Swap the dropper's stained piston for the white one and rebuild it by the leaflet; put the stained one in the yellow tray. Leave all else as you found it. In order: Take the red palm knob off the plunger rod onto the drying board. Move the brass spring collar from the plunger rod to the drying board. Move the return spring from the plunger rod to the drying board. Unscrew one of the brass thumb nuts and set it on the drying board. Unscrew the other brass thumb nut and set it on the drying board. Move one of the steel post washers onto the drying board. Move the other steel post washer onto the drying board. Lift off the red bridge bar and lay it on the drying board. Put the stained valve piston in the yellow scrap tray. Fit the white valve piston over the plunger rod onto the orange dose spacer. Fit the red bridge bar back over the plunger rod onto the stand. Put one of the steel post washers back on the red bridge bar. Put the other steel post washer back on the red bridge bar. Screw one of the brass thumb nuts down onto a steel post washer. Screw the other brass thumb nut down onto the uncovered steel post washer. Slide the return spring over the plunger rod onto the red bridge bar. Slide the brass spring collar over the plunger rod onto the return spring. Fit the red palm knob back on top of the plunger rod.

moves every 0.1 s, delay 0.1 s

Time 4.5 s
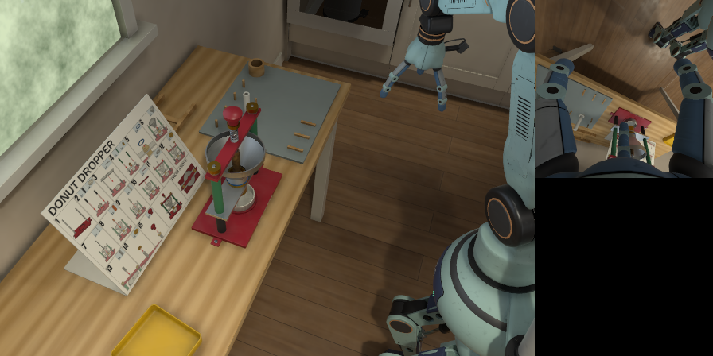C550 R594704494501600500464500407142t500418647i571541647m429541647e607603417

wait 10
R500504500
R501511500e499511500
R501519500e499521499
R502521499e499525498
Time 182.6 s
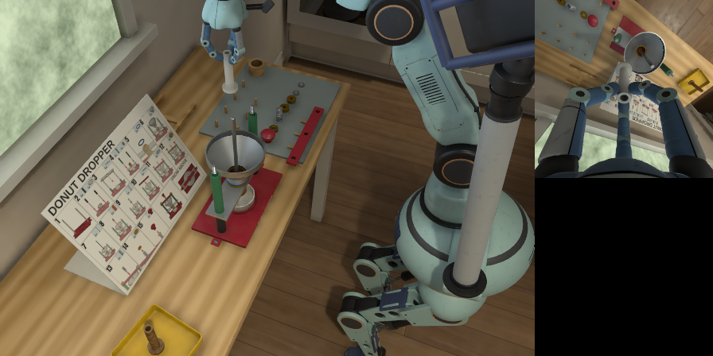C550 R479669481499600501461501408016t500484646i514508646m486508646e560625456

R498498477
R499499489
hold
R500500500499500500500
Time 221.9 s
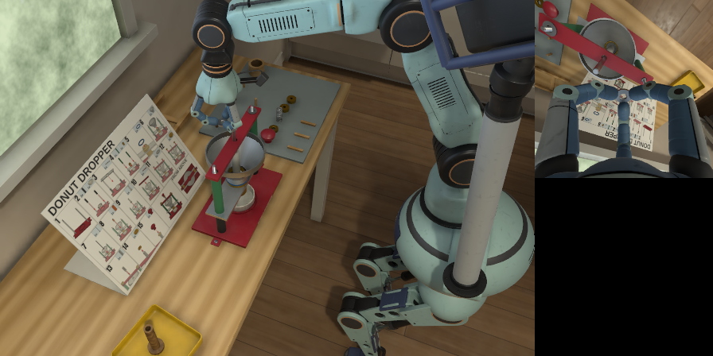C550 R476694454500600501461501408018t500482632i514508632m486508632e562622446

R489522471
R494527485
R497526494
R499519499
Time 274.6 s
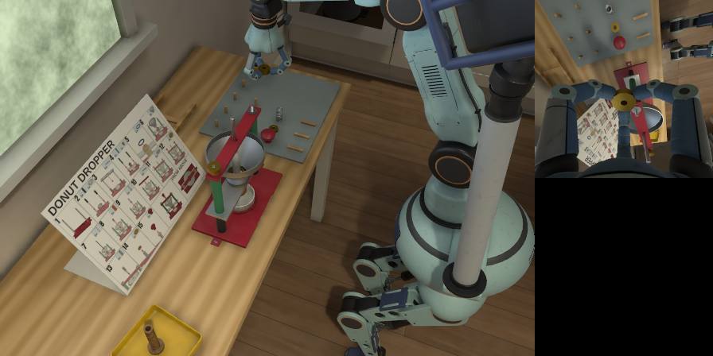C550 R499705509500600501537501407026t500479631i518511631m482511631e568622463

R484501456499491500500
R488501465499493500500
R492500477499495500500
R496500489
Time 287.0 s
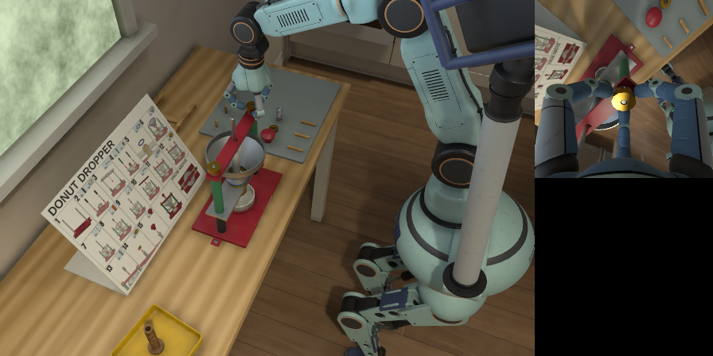C550 R492717491499600500598501481034t500475632i521513633m479513632e565622457

R500500500500454500500
R500500500500445500500i501500500
R500500500500445500500
R500500500500446500500
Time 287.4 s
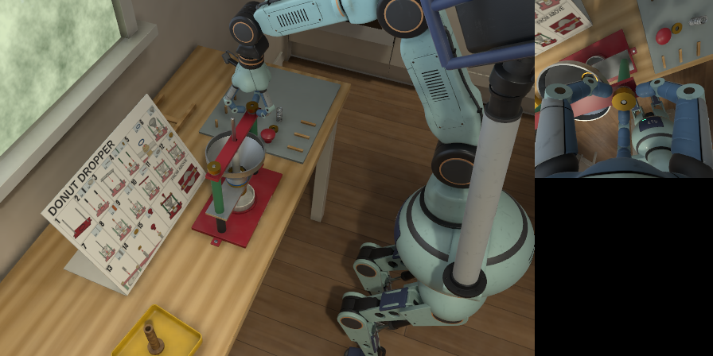C550 R492717491500600500597500525036t500474632i523514633m478513633e565622457

R500500500500445500500
R500500500500445501500
R500500500500445501500
R500500500500444500500
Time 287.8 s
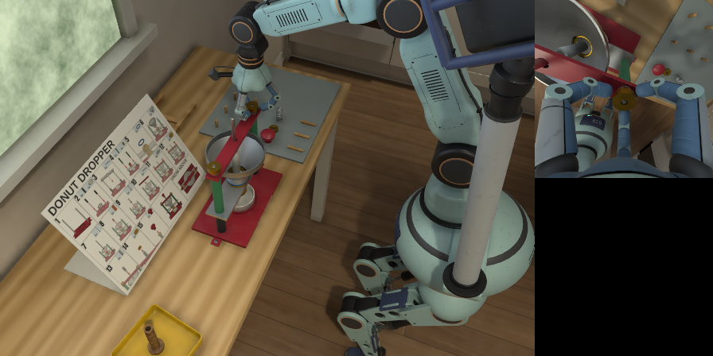C550 R492717491500600500538500592037t500474632i523513633m477514633e565622458

R500500500501445500500
R500500500500446501500
R500500500500445500500
R500500500500444500500
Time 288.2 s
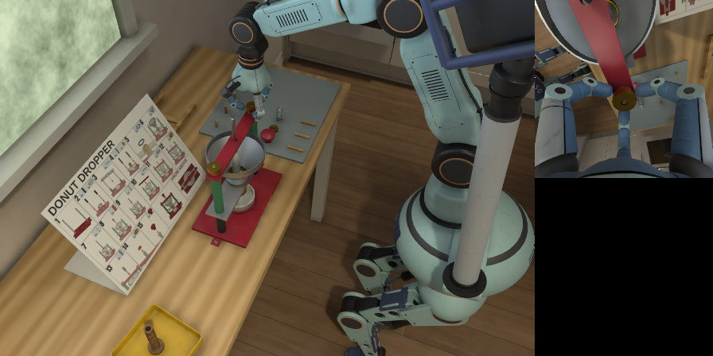C550 R492717491500600500458500591037t500474632i523513633m477514633e565622457

R499500500500445500500
R500500500500445501500
R500500500500445501500
R500500500501445500500
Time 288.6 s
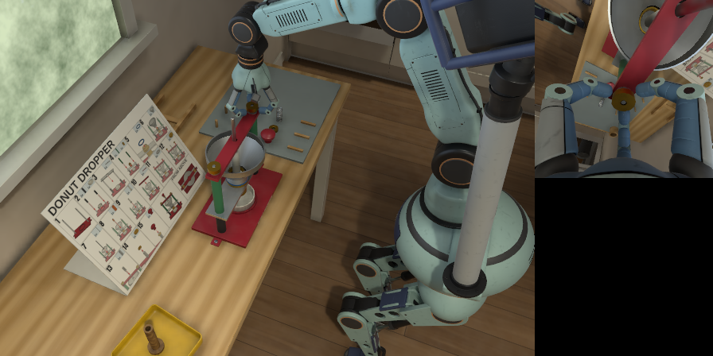C550 R492718491500600500404500529037t500474632i523513633m477514633e565622457

R500500500501445500500
R500500500500445500500
R500500500500445500500
R500500500500445500500
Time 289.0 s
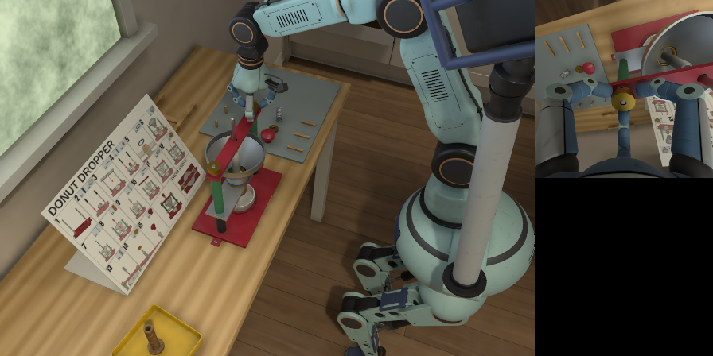C550 R492717491500600500414500449037t500474632i523513633m477514633e565622457

R500500500500446500500
R500500500500445501500
R500500500500445501500
R500500500501445501500
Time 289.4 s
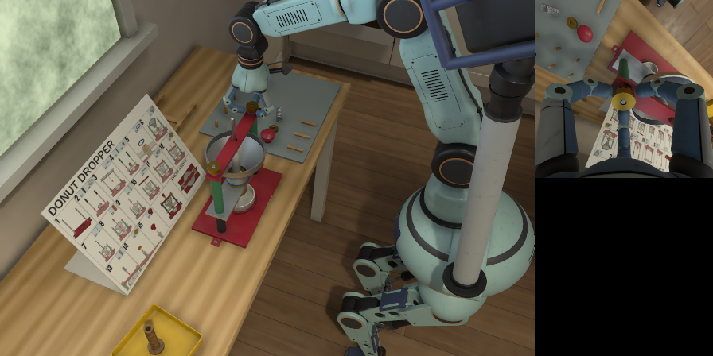C550 R492717491500600500480500402037t500474632i523513633m477514633e565622457

R500500500501444500500t500505501i495497500m504497500
R500500500500446500500
R500500500500449500500m504497500
R500500500500468500500t500498500i499500500m504497500
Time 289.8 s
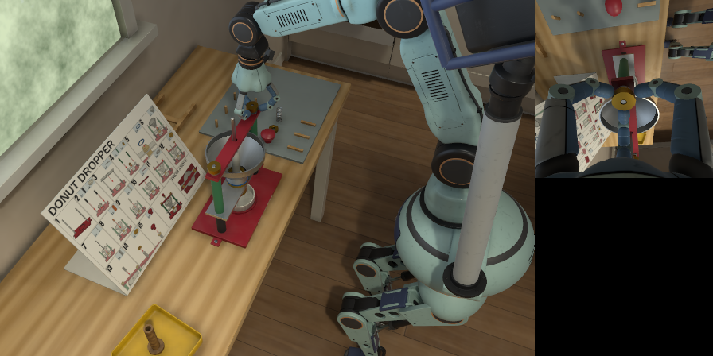C550 R492717491500600500551500414033t500476633i521512633m479512633e565622457

Rt500500499i497498498m503499499
R500500500t500504497i493495495m506497496
Rt500508495i489493492m510495493
R500500501500500501500i489493493m510495493
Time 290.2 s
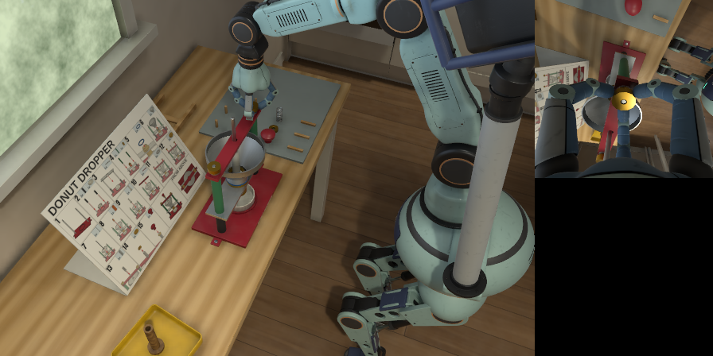C550 R492718490500600500579500439028t500477633i519511633m482510633e565622457

hold
R500499500500512500500t500506497
R500499500500535499500i490494494
R500499500500550499500
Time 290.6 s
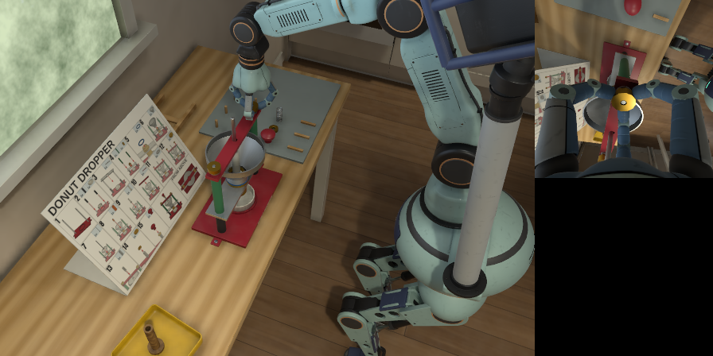C550 R492718491500600500575500434026t500478632i518511632m482510632e565622457

R500499500500555500500
R500499500500555500500
R500499500500555500500
R500499500499556500500
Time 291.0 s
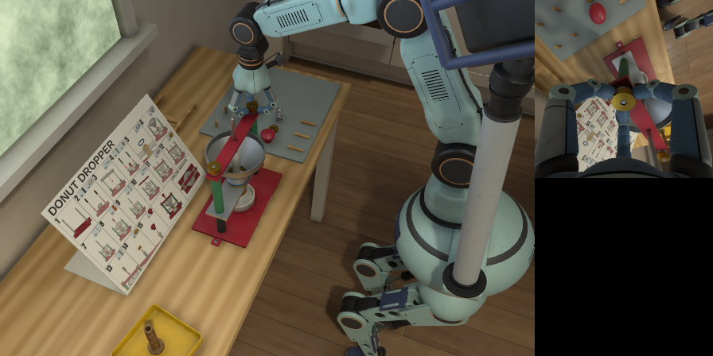C550 R492718491500600500506500400026t500478632i518511632m482510632e565622457

R501499500499555500500
R501499500500555499500
R501499500500554499500
R501499500499555500500
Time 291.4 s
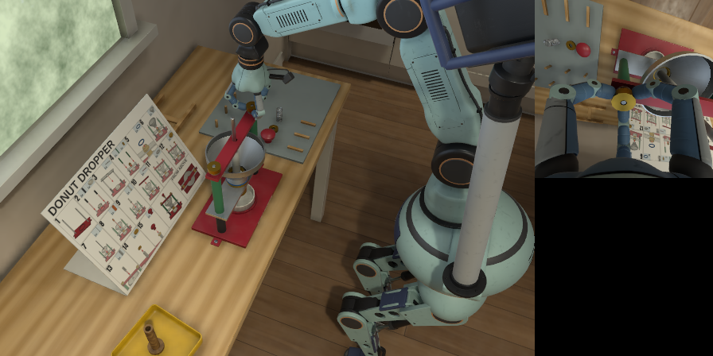C550 R492718491500600501430501429026t500478632i518511632m482510632e565622457

R501499500499556500500
R501499500500554500500
R500499499500554500500
R500499499500555500500
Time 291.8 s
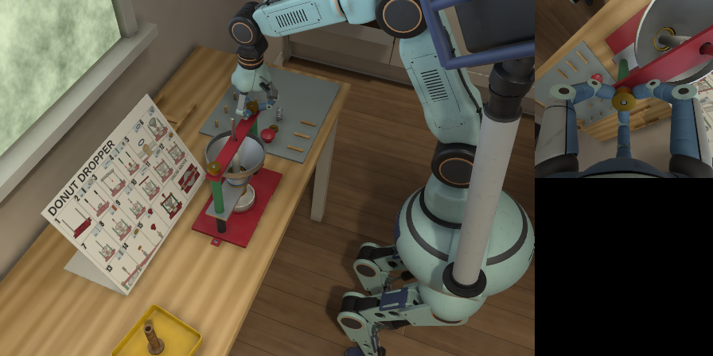C550 R492718491500600500400500503026t500479632i518511632m482510632e565622458

R500499499500556500500
R500499499500556500500i489495494m509495495
R500499499499556500500
R500499499499556500500
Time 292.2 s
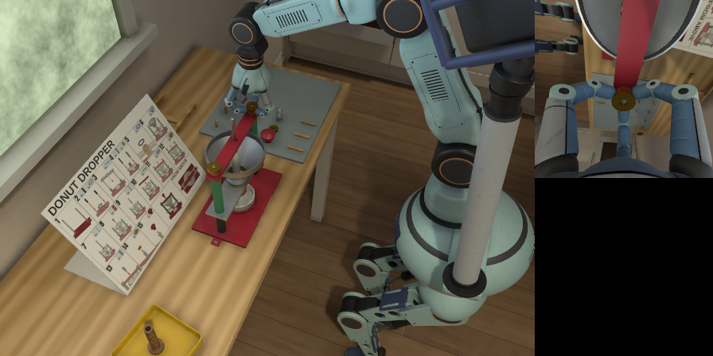C550 R492718491500600500435500576026t500479632i518511632m482510632e565622457

R500499499500554500500
R500499499500555500500
R500499499500555500500
R500499500500555500500
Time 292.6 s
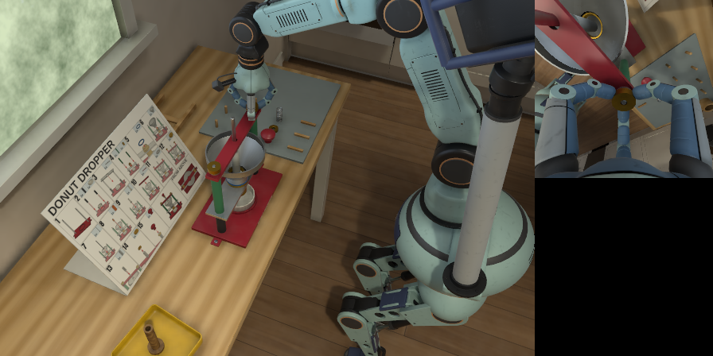C550 R492718491500600500513500599026t500479632i518512632m482510632e565622458

R500499500500555500500
R500499499499555500500
R500499499499555499500
R500499500500554499500t500503498i494497497m505497497
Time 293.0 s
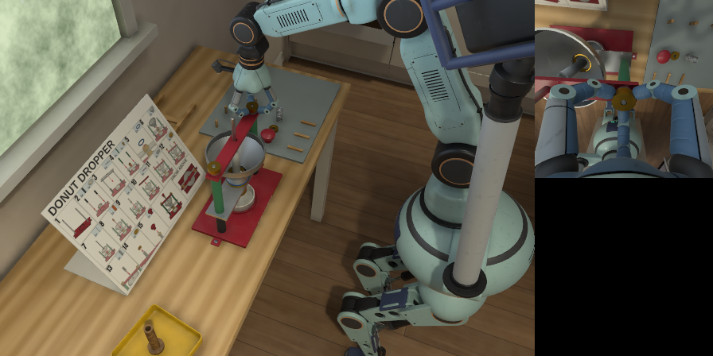C550 R492718491500600500582501557026t500479632i518511632m482510632e565622457

R500500500500555500500t500500499i499500500m500499500
R500499500500543500500t500498500i502501500m498501500
R500499500500520500500t500496500i503502500m497502500
R500500500500505500500
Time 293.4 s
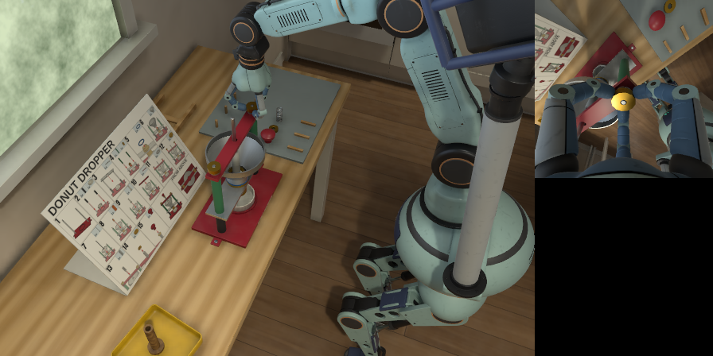C550 R492718491500600500599500485029t500477632i519512633m481510632e565622457

Rm498501500
Ri502501500m498501500
R500500500500487500500i502500500
R500500500500465500500t500499501m499501500
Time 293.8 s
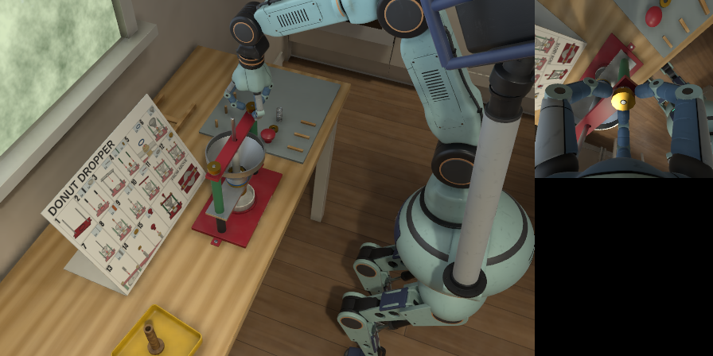C550 R492718491500600500598500480035t500474632i521514633m478512632e565622457

R500500500500450500500
R500500500501446500500
R500500500501445501500
R500500500500445500500
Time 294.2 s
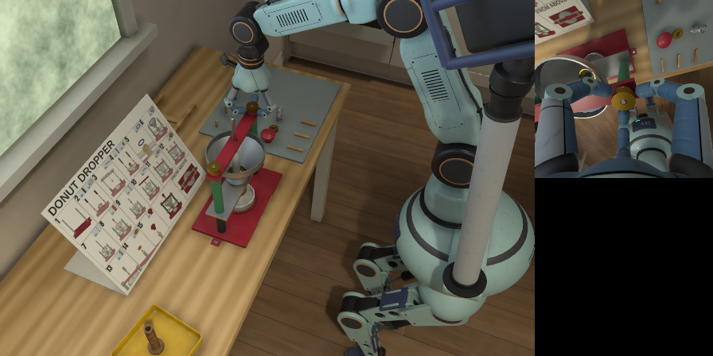C550 R492718491500600500590500544037t500473633i523513633m477513632e565622457

R500500500500445500500
R499501500500445500500
R500500500500445500500
R500500500500445500500
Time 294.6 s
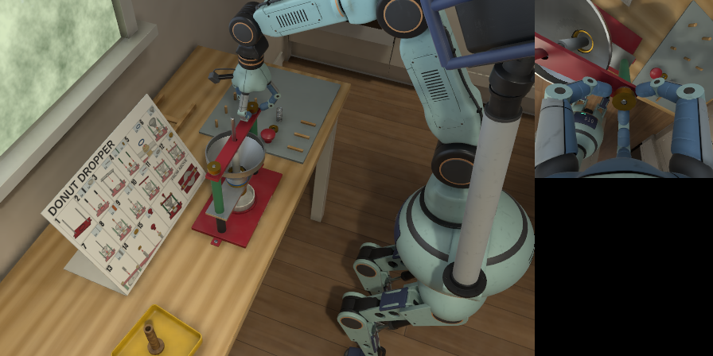C550 R492718491500600500528500596037t500473633i523513633m477513632e565622458

R500500500500445501500
R500500500500445501500
R500500500500445500500
R500500500500444500500
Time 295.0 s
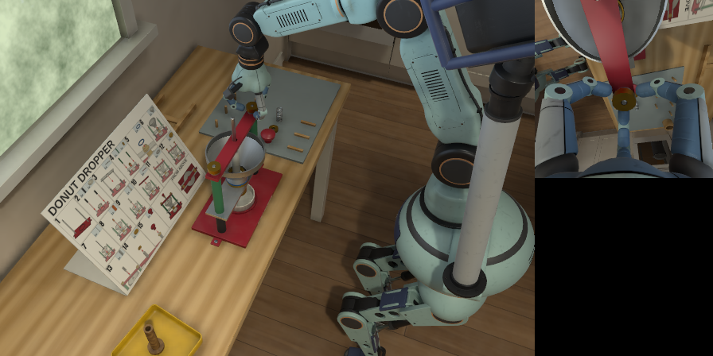C550 R492718491500600500448500586037t500473633i523513633m477513632e565622457

R500500500500445500500
R500500500500446500500
R500500500500445500500
R500500500501444501500
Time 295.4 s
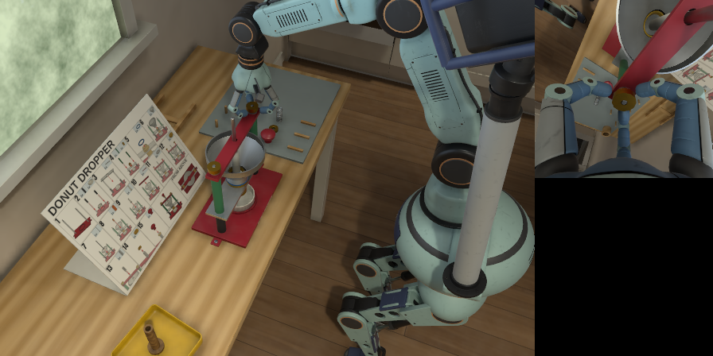C550 R492718491501600500404501529037t500473633i523513633m477513632e565622458

R500500500501446501500
R500500500500445500500
R500500500500445500500
R500500500500445500500
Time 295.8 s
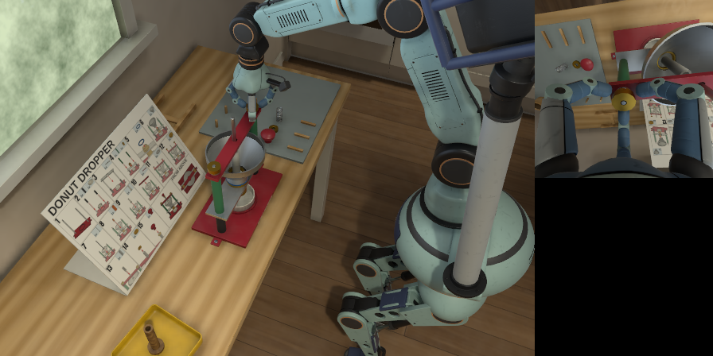C550 R492718491500600500420500440037t500473633i523513633m477513632e565622457

R500500500500445500500
R500500500501445500500
R500500500501444501500
R500500500500444501500
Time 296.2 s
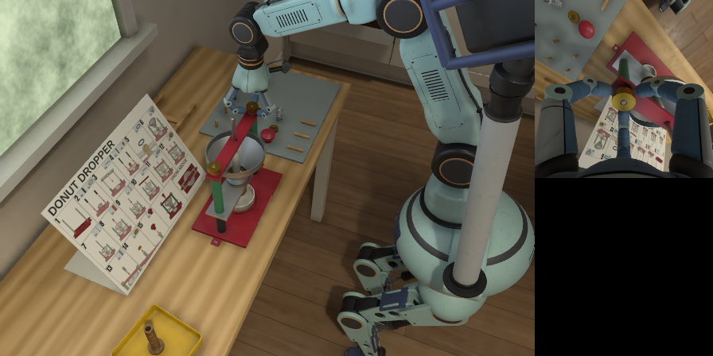C550 R492718491500600500489500401037t500473633i523513633m477513632e565622457

R500500500500445500500t500506500i496497500m504498500
R500500500500446500500
R500500500500458500500i496497500m504498500
R500500500500480500500t500499500i498499500m504498500
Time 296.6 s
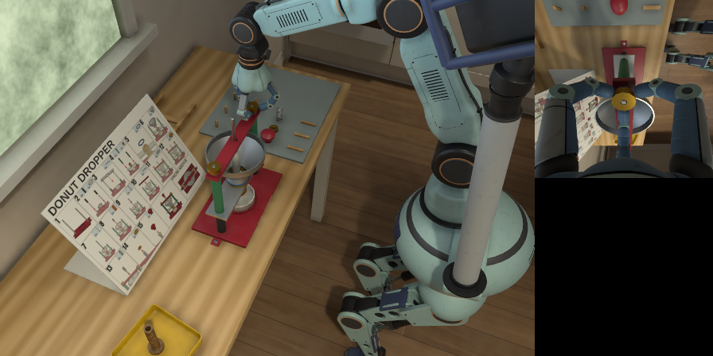C550 R492718491500600500567500426031t500477633i520512633m480512632e565622457

Rt500500499i498499499m502499499
Rt500503497i494497496m506497496
Rt500507496i490494493m509495494
R500500500500512500500t500507496i489494493m510494494
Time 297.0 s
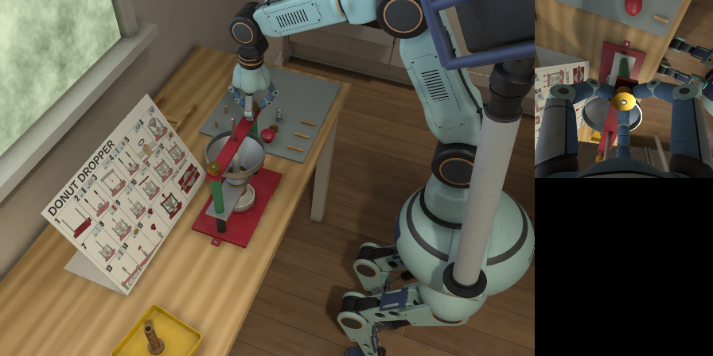C550 R492718491500600500579500439028t500478632i519511632m482510632e565622458

R500499500500534500500
R500499500500550500500
R500499500500554500500m509495495
R500499500500555500500
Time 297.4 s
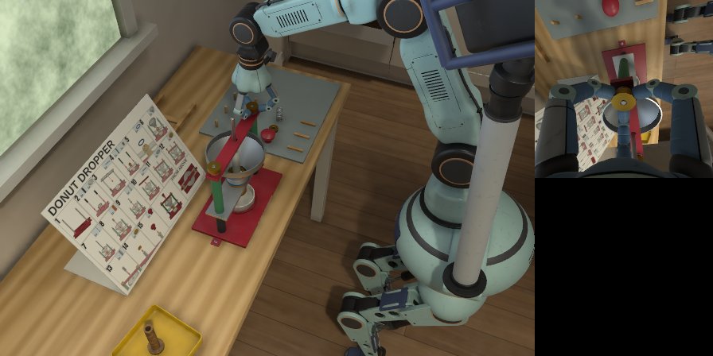C550 R492718491500600500537500407026t500478632i518510632m482510632e565622457

R500499500500556499500
R500499500500555499500
R500500500500555500500
R501499500499556500500
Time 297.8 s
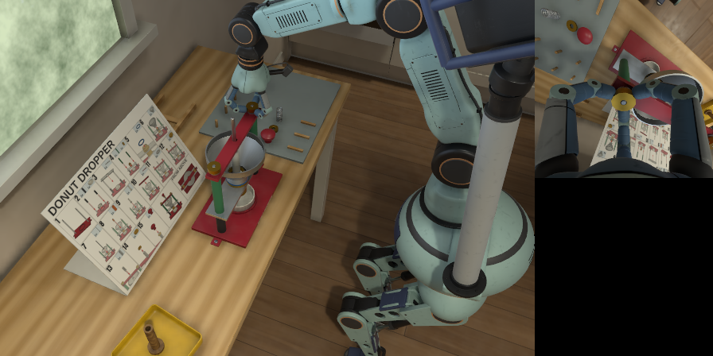C550 R492718491500600501456501410026t500478632i518510632m482510632e565622457

R501499500499556500500
R500500500500556500500
R500499500500555500500
R501499500499555500500
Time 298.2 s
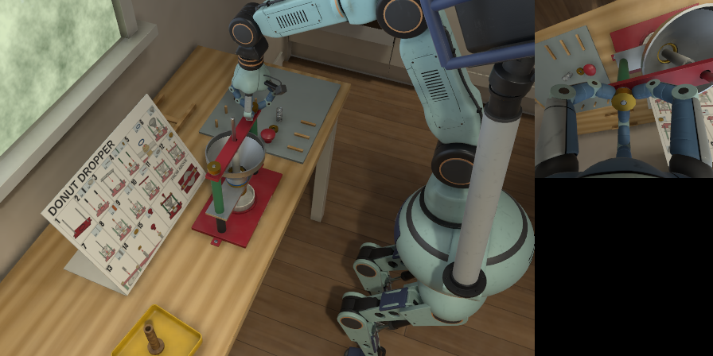C550 R492718491500600501407500463026t500479632i518510632m482510632e565622457

R501500500499555499500
R500499499500554499500
R500499499500555500500
R500499499500555500500
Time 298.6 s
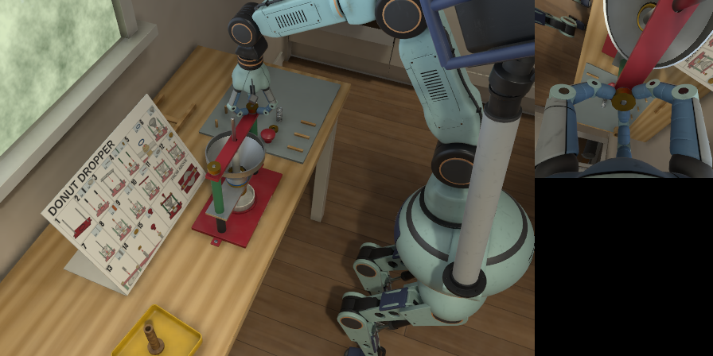C550 R492718491501600500410501544026t500479632i518510632m482510632e564623458

R500499500499556500500
R500500499500556500500
R500499499500554500500
R500499499500554500500
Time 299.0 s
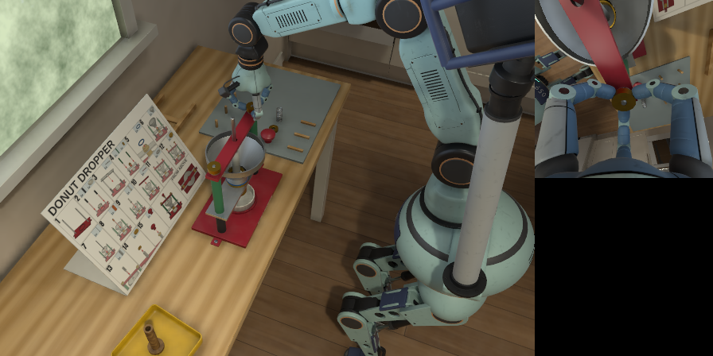C550 R492718491501600500482500598026t500479632i518510632m482510632e564623458

R500500499500555500500
R500499499500556500500
R500499500500556500500
R500500500500555500500
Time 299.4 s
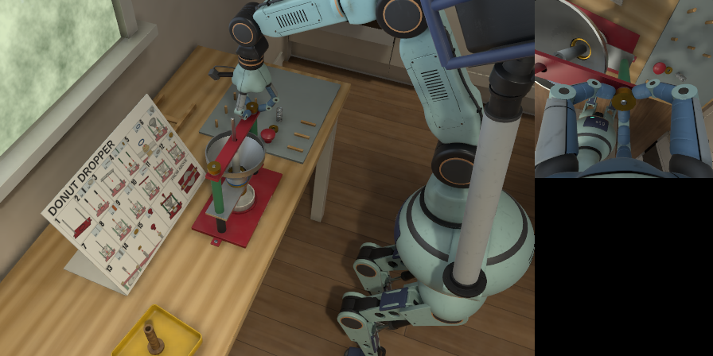C550 R492718491500600500552500585026t500479632i518510632m482510632e565622458

R500499499500555500500
R500499500500556500500t500503498i495498497m505497497
R500500500500555500500t500500499i499500500m501500500
R500500500500542500500t500498500i502501500m498501500
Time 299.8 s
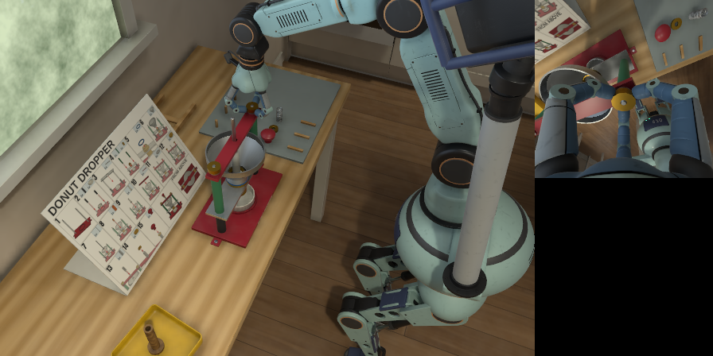C550 R492718491500600500598500518026t500478632i518510632m482510632e565622457

R500500500500521500500t500496500i503502500m496502500
hold
Rm498501500
Ri501501500m499501500
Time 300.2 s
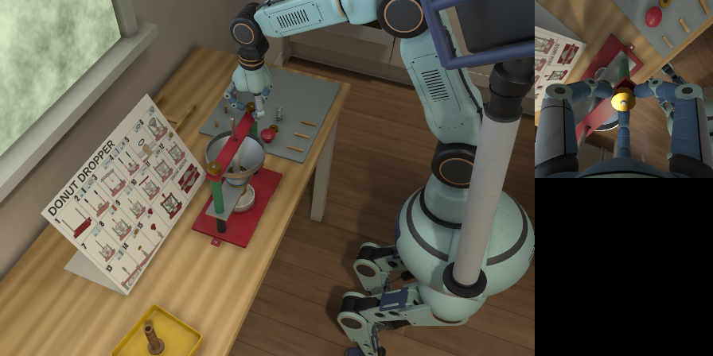C550 R492718491500600500598500480033t500475632i521512632m479512632e565622457

R500500500500487500500i501501500m499501500
R500500500500465500500
R500500500500450500500t500500501
R500500500500446500500
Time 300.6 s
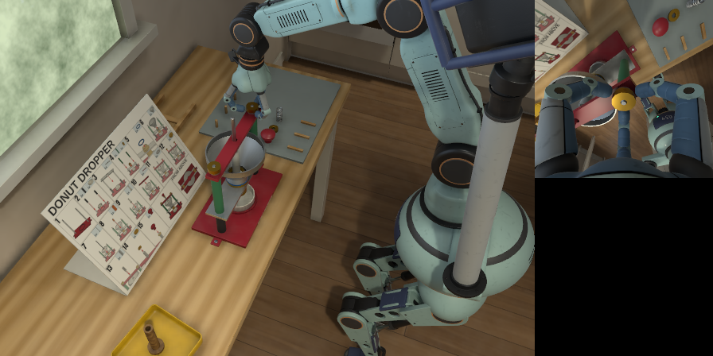C550 R492718491500600500599500514036t500474632i522513632m478513632e565622457

R500500500500445500500
R500500500500446500500
R500500500500445501500
R500500500500445501500
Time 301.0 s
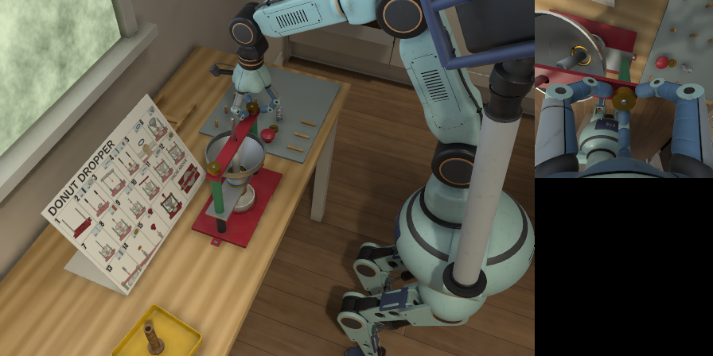C550 R492718491500600500565500576036t500474633i522513632m478513632e565623458

R500500500500445500500
R500500500500446500500
R499500500500445500500
R500500500501445501500
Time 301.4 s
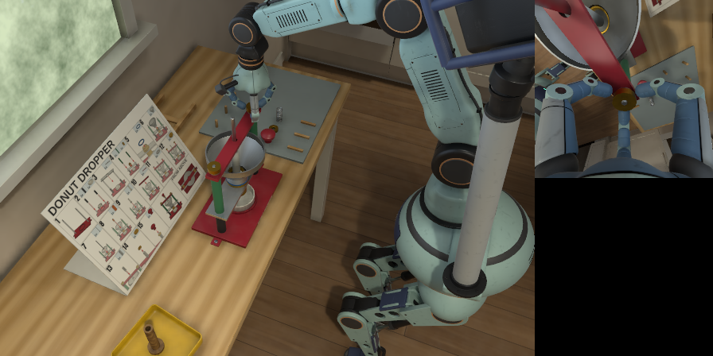C550 R492718491500600500477501597036t500474633i522513632m478513632e565623458

R500500500500445501500
R500500500500444500500
R500500500500445500500
R500500500500444500500
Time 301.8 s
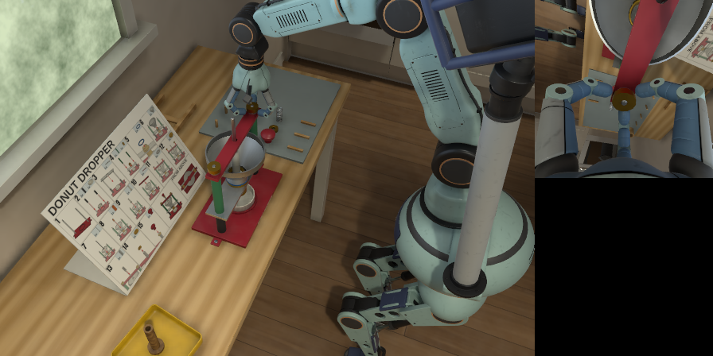C550 R492718491500600500412500548036t500474633i522513632m478513632e565623458

R500500500501445500500
R500500500501445501500
R500500500500446500500
R500500500500445500500
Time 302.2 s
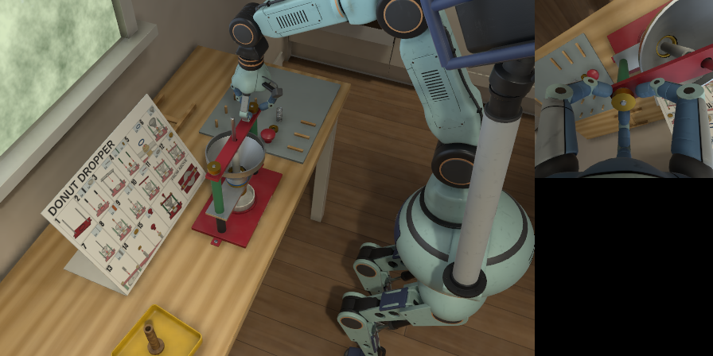C550 R492718491500600500405500468036t500474633i522513632m478513632e565622457

R500500500500445500500
R500500500500445500500
R500500500500444500500
R500500500500444501500
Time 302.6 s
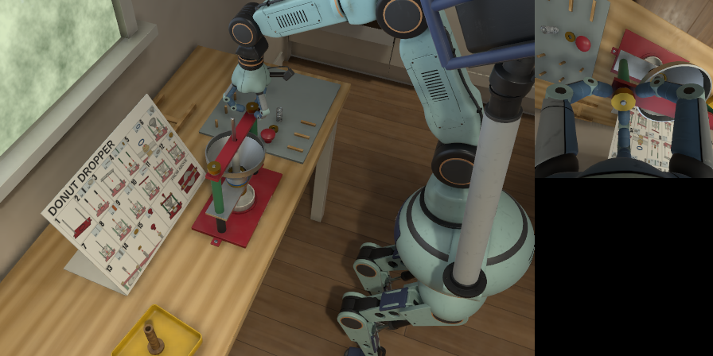C550 R492718491500600500460500408036t500474633i522513632m478513632e565622458

R500500500500446501500
R500500500501445500500
R500500500501445500500t500505500i496498500m504497500
R500500500500445501500
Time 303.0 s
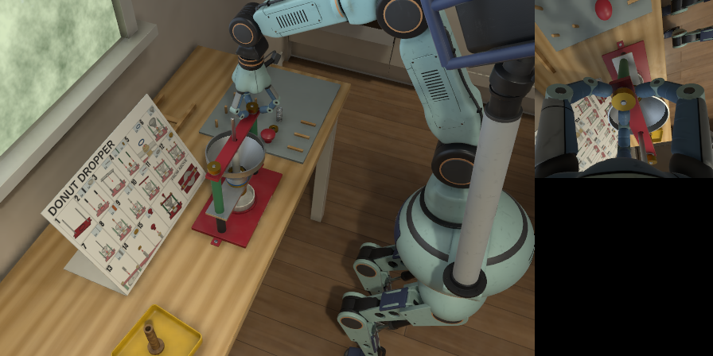C550 R492718491500600500541500409036t500474633i522513632m478513632e565622457

R500500500500458501500t500505500i496498500
R500500500500480500500t500499499i501500500m504498500
Rt500501498i497498498m503499498
Rt500505496i492495495m508496495
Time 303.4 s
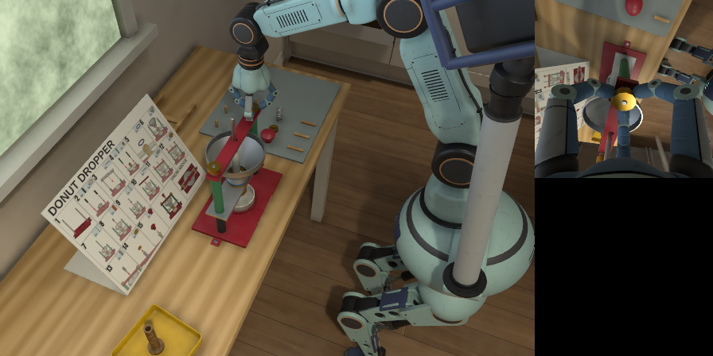C550 R492718491500600500579500439029t500478633i520512633m481511633e565622458

Rt500506496i490494494m509495494
R500500500500512500500t500505497
R500499500500534500500t500505498i492495495
R500499500500550500500
R500499500500555500500i490495495
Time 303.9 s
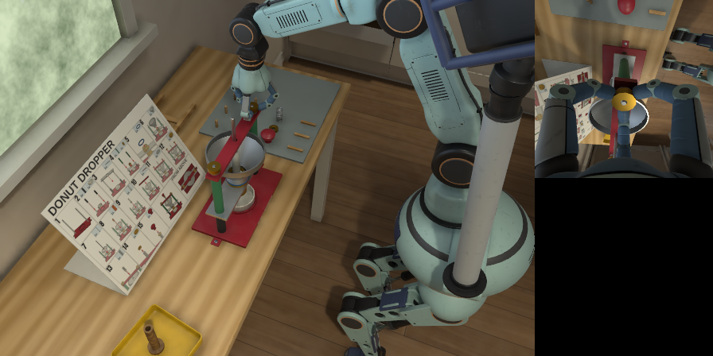C550 R492718491500600500563500422026t500478631i519511632m482510631e565622457

R501499500500555499500t500507497i489494494m510494494
R501499500499555499500t500508496i488494493m511494493
R500499500499555500500
R500499500500555500500
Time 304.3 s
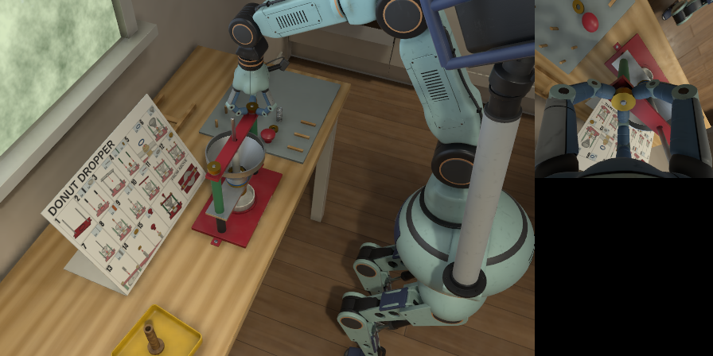C550 R492718491500600500485500401026t500479632i518510632m482510631e565622457

R501499500500556500500
R501499500500555500500
R500499500500555500500
R500499500499554500500
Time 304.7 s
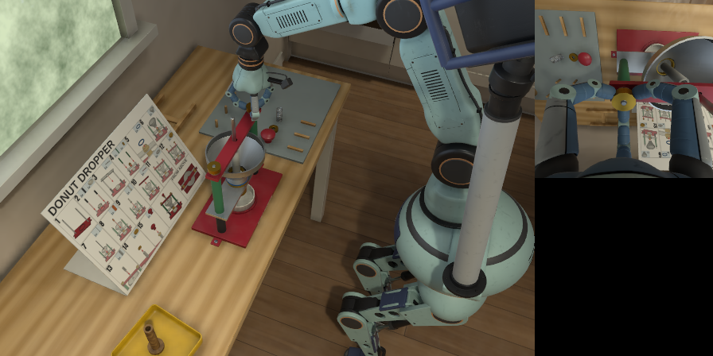C550 R492718491500600500422500437026t500479631i518511632m482510631e565622457

R501499499499555500500
R500499499500556500500
R500499499500555499500
R500499499499555500500
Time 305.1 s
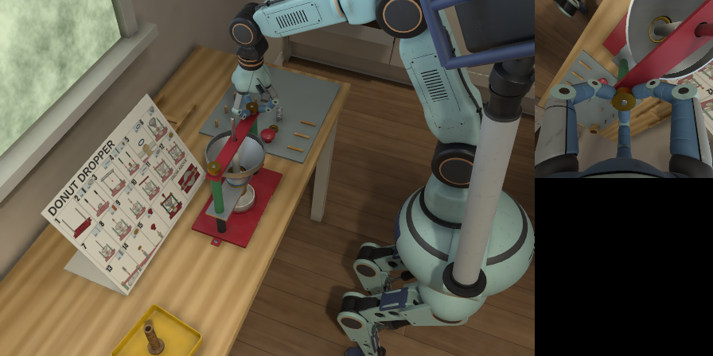C550 R492718491500600500403500524026t500479632i519510632m483511631e565622457

R500499499500548500500i487495492m510491493
R500499500500532500500
R500499500500522500500i486499493m508487493
R500499500500519500500
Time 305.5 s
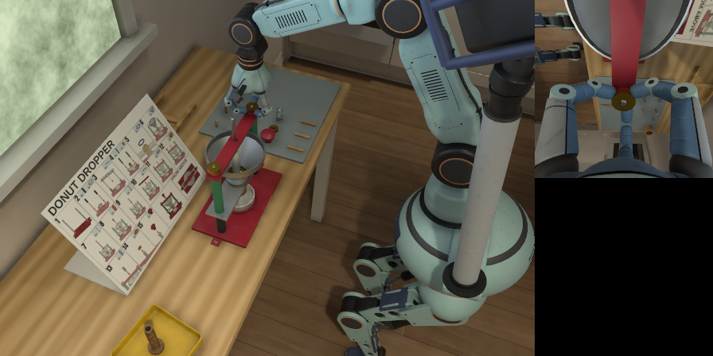C550 R492718491501600500436500577026t500479632i519507631m484514632e564623458

R500500500500493500500i486500493m507486493
hold
hold
hold
